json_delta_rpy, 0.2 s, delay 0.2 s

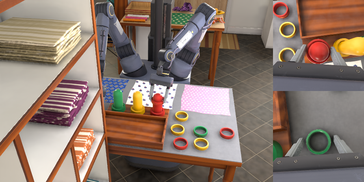R 539 -270 18, 50 -4 -87, -9 -100 0, 84. L 529 81 105, 49 -10 -87, -21 -98 0, 66. Base. Camera 1716 233 940, -82 -18 -55, -20 98 -2

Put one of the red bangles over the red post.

{"left": {"position": {"x": 0.0, "y": 0.1, "z": -4.8}, "grip": 0.51}}
